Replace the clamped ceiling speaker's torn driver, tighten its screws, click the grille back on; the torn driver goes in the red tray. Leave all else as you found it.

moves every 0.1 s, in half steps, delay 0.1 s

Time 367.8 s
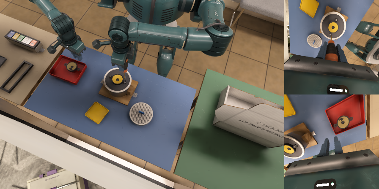C567 R432692374500600500415500553017e388639435 L488667349500600500512500599029e563613342

L498500494500380500500
L500498494500380500500
L500498494500382500500
L502500493499382498500e498470513
L504500494499380498500
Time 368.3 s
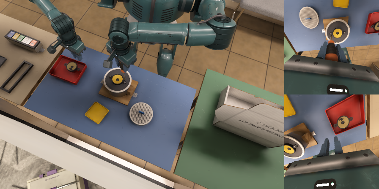C567 R432692374500600500415500553017e388638435 L488667347500600500413500549029e563606345

L504500494497380499500
L507500496500382500500
L508500497500382500500
L508498499500380500500
L506498500499380498500e496462525
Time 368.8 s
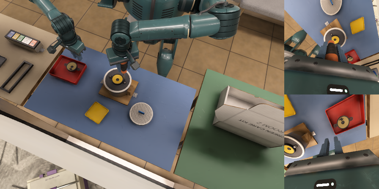C567 R432692374500600500415500553017e388638435 L490667346500600500410500456029e564600348

L505502503500388500500
L503512501500428500500
L503520501
L502516499
hold
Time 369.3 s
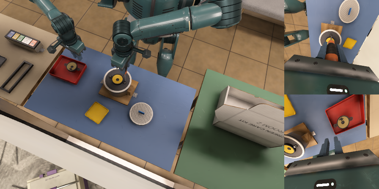C567 R432692374500600500415500553017e388638435 L490668346500600500454499411029e563594352

L500514500
hold
L500514500500508500500
L498514501500550500500
L496514499502594499500
L494514500502618499500
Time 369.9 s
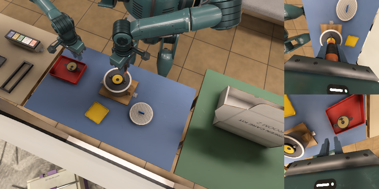C567 R432692374500600500415500553017e388638435 L490668346500600499436499423029e563595351

L494514502502624499500
L493514504502624499500
L493514504504624499500
L494514506504624499500
L497514510504624501500
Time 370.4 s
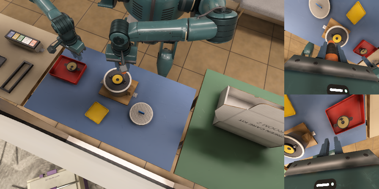C567 R432692374500600500415500553017e388638435 L488668346500600498402500520029e563603346

L499514511504626501500
L499514511506624498500
L500514513506624498500e498530488
L502514512506626498500
L506514513506628498500
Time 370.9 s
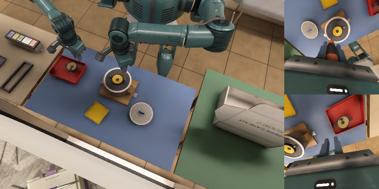C567 R432692374500600500415500553017e388638435 L488668348499600497471502596029e563610343

L508514510507630496500
L510514509507628496500
L510514509505622496500
L509514508505598496500
L508514506504570494500
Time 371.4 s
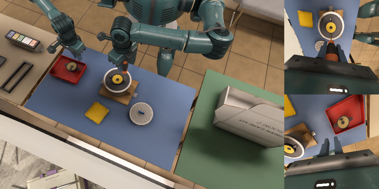C567 R432692374500600500415500553017e388638435 L489668349498600498572503569029e564617341

L508514504504554494500
L500500500500498500500
hold
hold
hold
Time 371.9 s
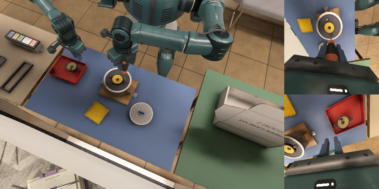C567 R432692374500600500415500553017e388638435 L489668349498600498577503564029e564617341

hold
L499482498500498500500
L497468499500494500500
L494466502500474500500
L491480503500448500500
L486490503502420499500
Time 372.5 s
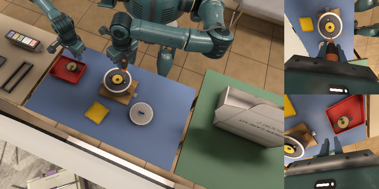C567 R432692374500600500415500553017e388638435 L488663349498600498572503569029e564615342

L482496504502400499500
L480498505502390499500
L479500507500386500500e480474515
L479500505501386502500e480472517
L479500507501386502500
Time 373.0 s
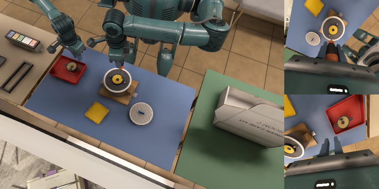C567 R432692374500600500415500553017e388638435 L484662350500600499493501600029e559610345

L480500505502388499500
L480500505502388499500
L479500505500386500500
L479500507498386501500
L479498505498384501500
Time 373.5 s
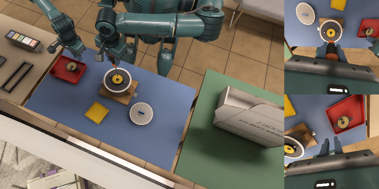C567 R432692374500600500415500553017e388638435 L479662352500600500412500547029e553604349

L480498505500386500500
L480498505500388500500
L481500506500388500500
L487504504500398500500
L494508502500414500500e488480521
